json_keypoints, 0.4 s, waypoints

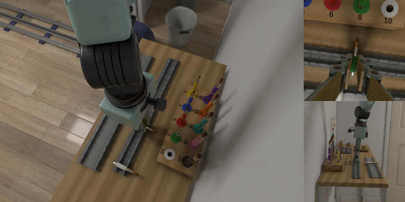R 741 500 841, 1 9 -100, 100 -5 0, 11. Camera 882 595 1427, -36 -15 -92, -37 93 -1
{"arm": {"points": [740.2, 488.9, 960.2, 725.4, 500.5, 840.7, 756.2, 499.0, 840.8]}}

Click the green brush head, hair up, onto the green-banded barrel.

{"arm": {"points": [740.3, 475.9, 979.2, 730.8, 498.1, 861.2, 750.8, 497.3, 861.2]}}
